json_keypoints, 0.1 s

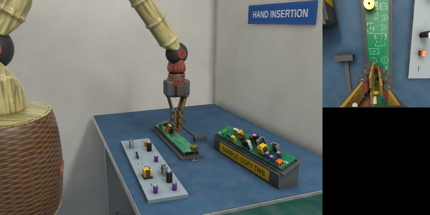R 594 248 67, -1 -1 -100, -97 -24 1, 7. Base. Camera 450 -993 466, 7 97 -25, 100 -7 -2
{"arm": {"points": [595.4, 248.9, 187.3, 607.4, 250.8, 67.1, 581.2, 244.4, 67.4]}, "base": [0.0, 0.0, 0.000]}

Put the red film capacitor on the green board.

{"arm": {"points": [600.6, 262.2, 177.5, 609.6, 264.2, 57.5, 590.1, 259.5, 57.6]}, "base": [0.1, -0.1, 0.000]}
